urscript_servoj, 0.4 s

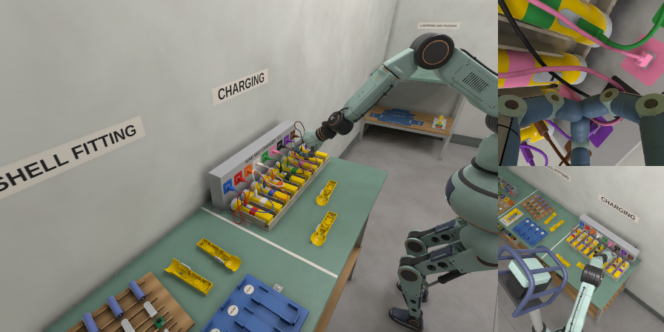R joints -23 42 94 -115 20 132, 658 209 97, 73 0 -69, 69 -4 73, 0, tips 0 -6 130, 9 3 132, -8 4 132. Torso joints 268. Base. Camera 192 1162 679, 52 -67 -53, -81 -59 -4
servoj([-0.3938, 0.7326, 1.6420, -2.0004, 0.3523, 2.2965])
rq_move(254)
set_thumb([0.000, -0.006, 0.130])
set_index([0.009, 0.003, 0.132])
set_middle([-0.008, 0.004, 0.132])
set_torso([0.268])
set_base([0.000, 0.000, 0.0000])

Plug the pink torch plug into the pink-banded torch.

servoj([-0.4045, 0.7441, 1.6402, -1.9911, 0.3716, 2.3240])
rq_move(255)
set_thumb([0.000, 0.000, 0.126])
set_index([-0.005, -0.003, 0.121])
set_middle([0.004, -0.003, 0.122])
